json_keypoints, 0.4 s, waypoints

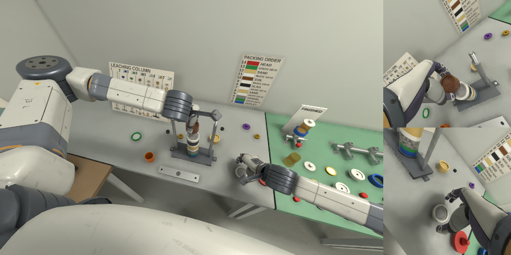R 416 -148 46, 0 0 -100, 92 39 0, 77, tips 15 1 124, 24 93 126, 6 93 125, -10 40 66, -21 39 60. L 474 108 221, 0 0 -100, -100 -1 0, 48, tips 15 -15 124, 24 -78 125, 6 -78 125, -10 -42 56, -22 -42 51. Base. Head 15 51. Camera 123 19 657, 61 16 -78, 26 -97 0
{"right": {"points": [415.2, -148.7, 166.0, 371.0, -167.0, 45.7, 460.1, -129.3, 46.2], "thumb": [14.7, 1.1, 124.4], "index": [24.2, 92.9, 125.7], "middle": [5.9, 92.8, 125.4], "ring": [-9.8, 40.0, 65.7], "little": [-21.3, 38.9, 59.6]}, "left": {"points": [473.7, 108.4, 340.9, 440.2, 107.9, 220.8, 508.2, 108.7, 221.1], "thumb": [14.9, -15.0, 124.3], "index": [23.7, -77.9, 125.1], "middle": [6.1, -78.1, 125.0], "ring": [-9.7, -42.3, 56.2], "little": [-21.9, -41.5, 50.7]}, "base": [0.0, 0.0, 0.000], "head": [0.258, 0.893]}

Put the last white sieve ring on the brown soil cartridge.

{"right": {"points": [415.2, -148.9, 166.1, 371.2, -167.1, 45.8, 460.0, -129.5, 46.3], "thumb": [14.7, 1.0, 124.3], "middle": [6.0, 92.6, 125.4], "little": [-20.6, 39.0, 59.1]}, "left": {"points": [460.6, 102.3, 337.6, 434.2, 101.6, 217.5, 487.5, 102.1, 217.6], "thumb": [17.8, -50.9, 114.2], "index": [21.6, -59.3, 121.2], "middle": [5.9, -59.3, 119.1], "ring": [-9.8, -42.0, 56.3], "little": [-21.2, -40.8, 51.1]}, "base": [0.0, -0.2, 0.000]}
